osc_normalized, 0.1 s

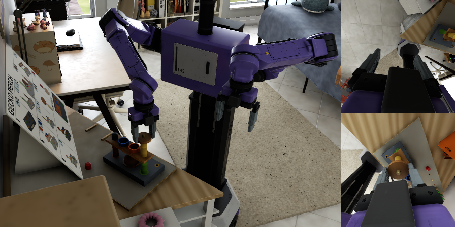R 545 6 213, 0 -1 -100, 86 -51 0, 55. L 492 310 366, -3 0 -100, -1 -100 0, 94. Base. Camera 1389 581 1006, -72 -40 -56, -51 86 3

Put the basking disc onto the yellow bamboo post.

[0.000, 0.000, 0.000, 0.000, 0.000, 0.000, -0.04, 0.000, 0.000, 0.000, 0.000, 0.000, 0.000, -1.00, 0.000, 0.000, 0.000]
